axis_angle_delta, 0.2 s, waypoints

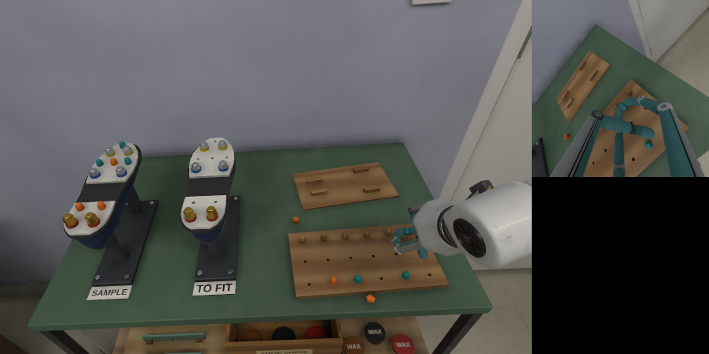R 498 -432 58, 62 -3 -79, -77 -21 -60, 40, tips 0 53 154, 12 8 201, -11 3 200. Base. Camera 87 -177 590, 74 3 -67, -2 -100 -6

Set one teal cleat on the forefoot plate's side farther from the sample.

position: 1.1 3.2 1.5; rotation: -0.78 0.05 0.63 12.9; gripper: 2.5; thumb: 0.0 0.0 0.0; index: -0.4 -0.2 -0.1; middle: 0.5 0.1 0.0
base: 0.0 0.0 0.0
